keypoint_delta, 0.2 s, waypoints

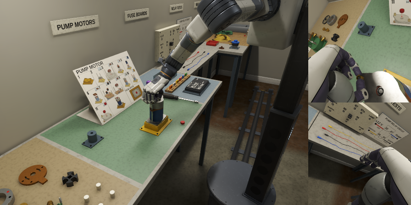R 711 111 1578, 0 100 0, -73 0 69, 96, tips 15 -12 123, 21 106 124, 4 106 125, -13 107 122, -28 104 102. L -7 463 838, 0 100 -1, 89 0 45, 0, tips 18 -34 105, 19 -55 108, 6 -43 72, -10 -40 64, -21 -39 58. Camera 608, 0 48 88, 100 0 0

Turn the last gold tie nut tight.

R500500500 L500500501497500497504500501t502487493i503514491m500500497r500500497l501500498
